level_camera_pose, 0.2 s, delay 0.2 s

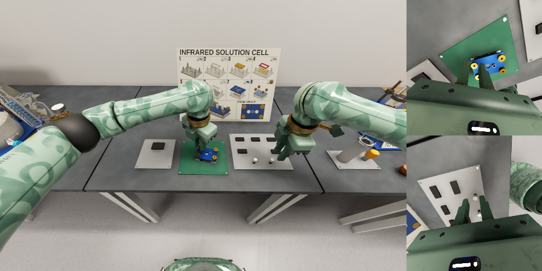R 254 392 265, 0 100 1, -1 1 -100, 24. L -12 416 316, 1 100 0, 74 -1 -67, 21. Base. Head 1 49. Camera 460, 0 75 66, 100 0 0
R564598316500600501499501400024 L497604329501600500574499433021 B500500500 E500500

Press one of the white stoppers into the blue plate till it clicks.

L497602329501600500574499433028
